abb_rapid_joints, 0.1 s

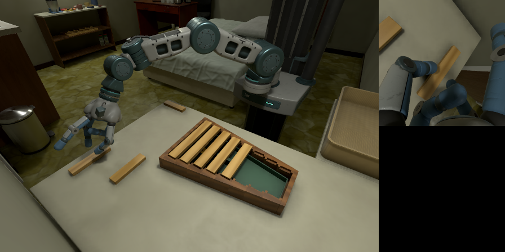R joints -12 47 60 50 -27 36 74, 823 -227 57, 59 3 -80, 6 -100 1, 30, tips 0 -24 157, 107 0 151, 0 25 158, 23 0 98. Torso joints 499. Base. Camera 973 308 507, -59 -51 -63, -64 76 -1
MoveAbsJ [-12.4,47.1,60.1,50.1,-26.5,36.3,73.7], vmax, fine, tool0;
g_MoveTo 29.9;
Set_thumb [0.0,-24.4,157.4];
Set_index [106.6,0.0,150.6];
Set_middle [0.0,24.5,157.6];
Set_ring [23.5,0.0,98.1];
Set_torso [498.8];
Set_base [0.0,0.0,0.0];

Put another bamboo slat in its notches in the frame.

MoveAbsJ [-9.0,43.4,63.6,47.1,-26.8,35.4,74.3], vmax, fine, tool0;
Set_index [106.1,0.0,150.6];
Set_middle [0.0,24.4,157.5];
Set_ring [23.4,0.0,98.1];
